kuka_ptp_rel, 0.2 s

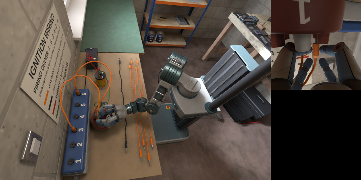R joints 47 -100 57 102 63 -44 10, 698 188 977, 97 23 -5, -13 71 69, 32, tips 0 -26 158, 26 0 158, 0 25 158, -26 0 157. Torso joints 581. Base. Camera 638 478 1715, -20 -53 -83, -98 15 14

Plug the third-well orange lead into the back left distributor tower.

PTP_REL {A1 -1.61, A2 2.17, A3 -4.06, A4 2.84, A5 -4.55, A6 1.88, A7 -3.61}
GRIP(32.1)
